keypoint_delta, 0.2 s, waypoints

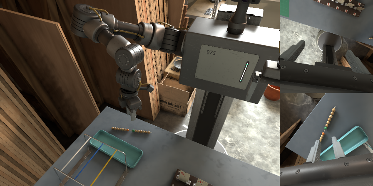R -44 665 603, 1 100 0, 47 0 -88, 30. L 381 429 437, 0 100 0, -91 0 41, 110. Base. Camera 785, -1 67 75, 100 1 0

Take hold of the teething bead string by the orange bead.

R484529504519500506477500494 L500500500
